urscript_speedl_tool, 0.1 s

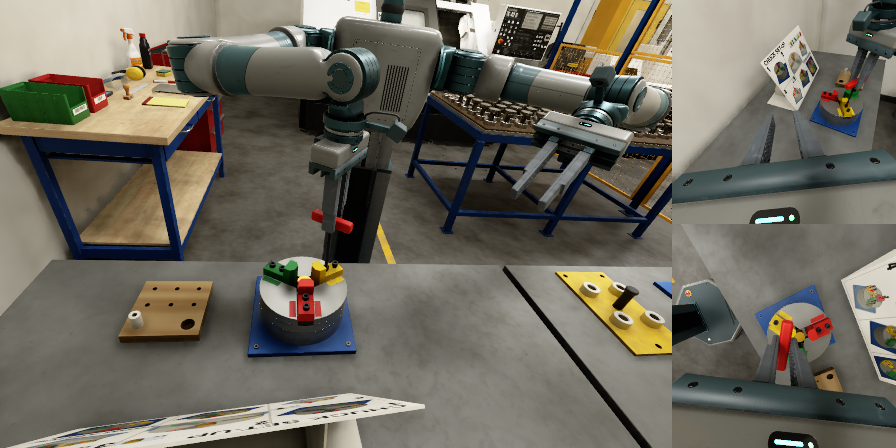R 33 339 509, 0 100 0, -46 0 -89, 17. L 344 215 457, -63 54 -55, -66 0 75, 32. Base. Camera 567, 7 56 83, 99 -12 0

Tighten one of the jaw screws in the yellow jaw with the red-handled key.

speedl(in_tool([0.009, 0.006, 0.001, -0.04, -0.05, 2.03]), a=5) # right
rq_move(255) # right
speedl(in_tool([0.000, 0.000, 0.000, 0.00, 0.00, 0.00]), a=5) # left
rq_move(190) # left
set_base([0.000, 0.000, 0.00])
